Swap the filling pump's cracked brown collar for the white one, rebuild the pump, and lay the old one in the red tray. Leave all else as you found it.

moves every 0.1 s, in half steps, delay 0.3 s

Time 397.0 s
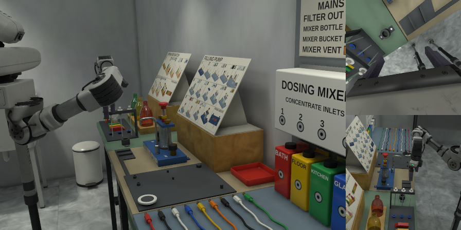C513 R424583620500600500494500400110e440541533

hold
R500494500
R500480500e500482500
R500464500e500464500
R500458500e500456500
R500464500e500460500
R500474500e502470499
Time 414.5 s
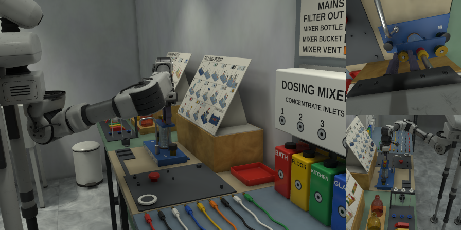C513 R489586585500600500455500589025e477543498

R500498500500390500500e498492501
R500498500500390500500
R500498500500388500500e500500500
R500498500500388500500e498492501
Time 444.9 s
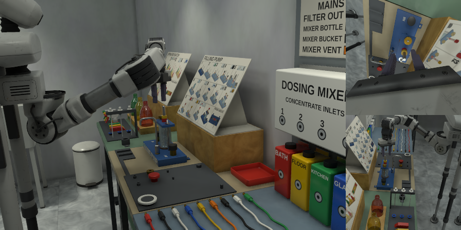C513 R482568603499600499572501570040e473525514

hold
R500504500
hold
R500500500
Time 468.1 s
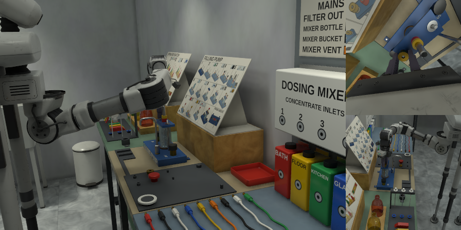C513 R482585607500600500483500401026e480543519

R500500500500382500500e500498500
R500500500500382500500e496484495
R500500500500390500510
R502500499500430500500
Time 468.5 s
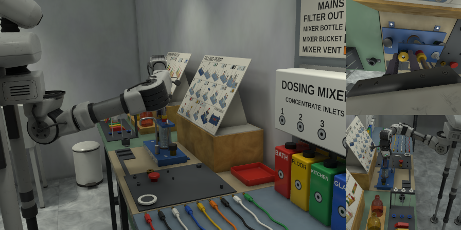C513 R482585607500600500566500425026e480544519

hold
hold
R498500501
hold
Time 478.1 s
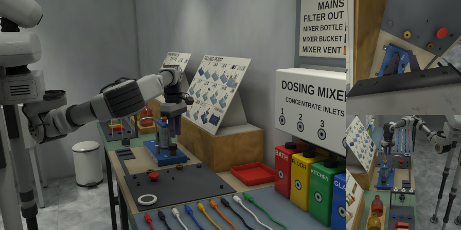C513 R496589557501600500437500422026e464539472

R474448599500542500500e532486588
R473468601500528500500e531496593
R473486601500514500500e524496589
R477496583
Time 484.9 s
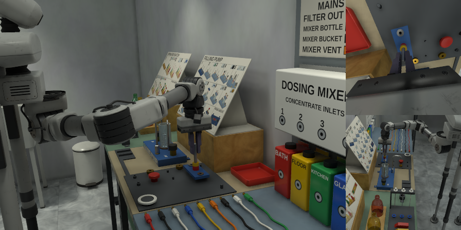C513 R513601530500600500405500470011e458552459

hold
hold
hold
hold
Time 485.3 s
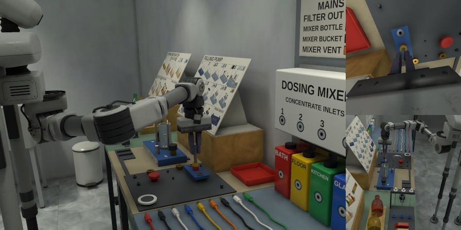C513 R513601530500600500405500470011e458553459

hold
R498488501
R499466503
R495446515500500500540
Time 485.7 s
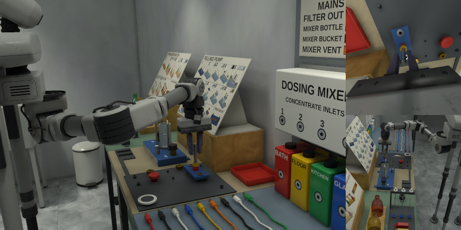C513 R513601530500600500405500470022e458553459

R486434533500500500540
R478436552500500500540
R471446568500500500540
R465454585500500500540
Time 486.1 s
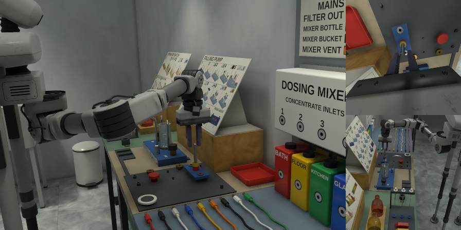C513 R512593532500600500404500470022e458549460

R460454595500500500534
R458454602
R457458605
R455468605
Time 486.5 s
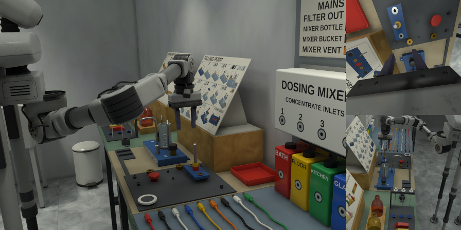C513 R506581548500600500404500470054e463541469

R454478608
R455488605
R460496597
R466506582
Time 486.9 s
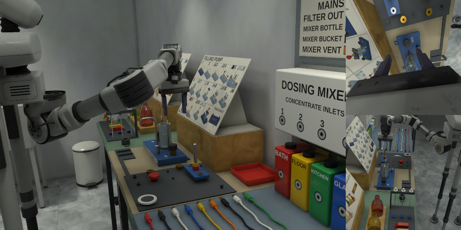C513 R496573571500600500404500470066e469534485

R473520567
R481540547
R490558525
R495562510
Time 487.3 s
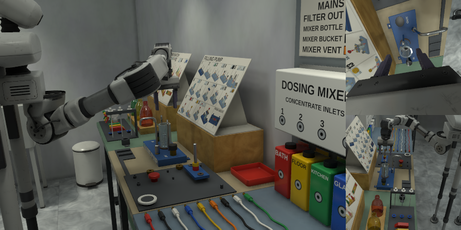C513 R488573591500600500404500470066e473530502

R499550503
R500532500
R502514499
hold
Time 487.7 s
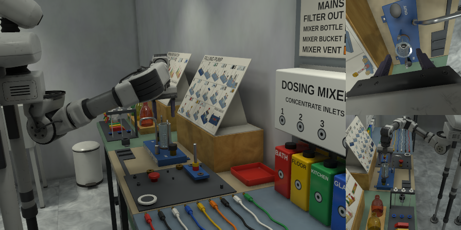C513 R486585596500600500405500470066e476534507

R500500500
hold
hold
hold
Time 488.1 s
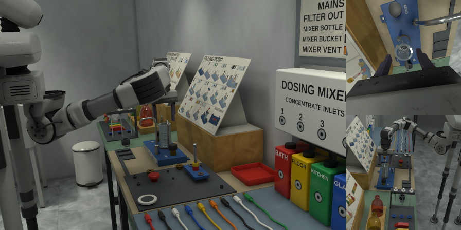C513 R486587596500600500405500470066e477536507

hold
R500520500500500500496
R500538500
R500542500
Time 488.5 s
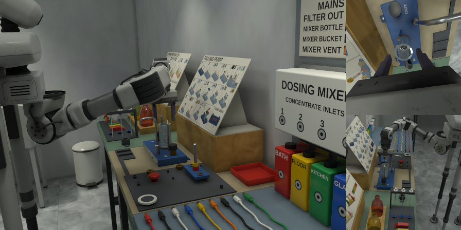C513 R486587596500600500405500470066e477536507

R500532500
R499518498
R497508499500500500484
R498504501
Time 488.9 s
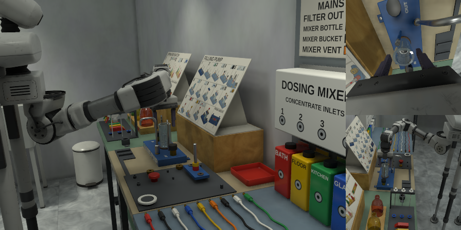C513 R486595596500600500405500470062e478539506

R501504502
hold
R500504500501500502492
hold
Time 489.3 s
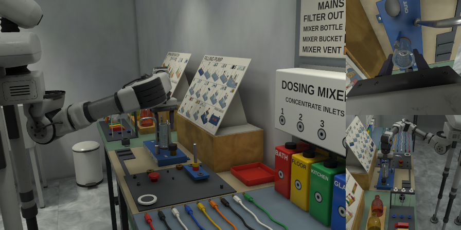C513 R486596596501600500405501470052e478540506

hold
R500490500
R500472500
R500450500
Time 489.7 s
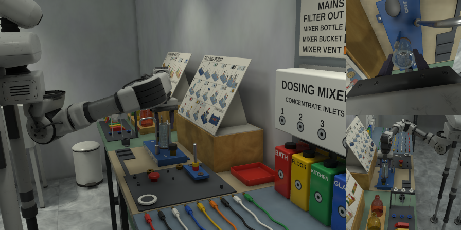C513 R486596596500600500405500470051e478540506

R498432501
R499408503
R500390500
R499392498
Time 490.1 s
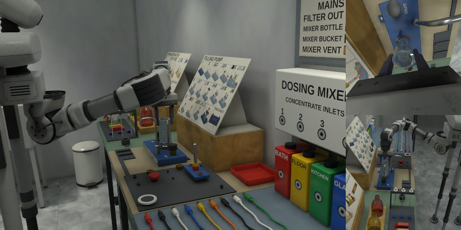C513 R486589596500600500404500470051e477538506

R501408491
R507430472
R514448450
R519470427499500498504
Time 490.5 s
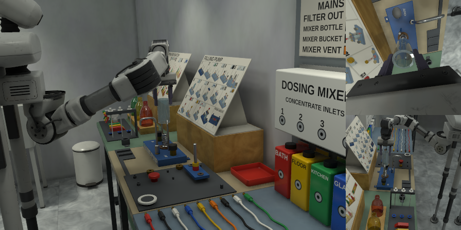C513 R486567596500600500404500470051e474528508

R521492412
R520508395498500501500
R518520383
R508534380
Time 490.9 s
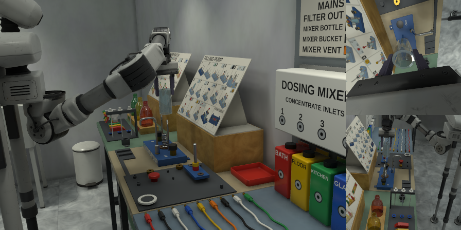C513 R489557583501600501405501470051e470524501

R499548384
R490558389
R485564393e435522402
R482566396e424516406
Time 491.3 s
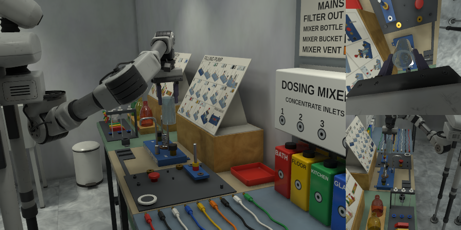C513 R491563558500600500404500470051e465530480

R481566394e427534414
R482566396e419528423
R483566400e412516432
R486564414e425526446
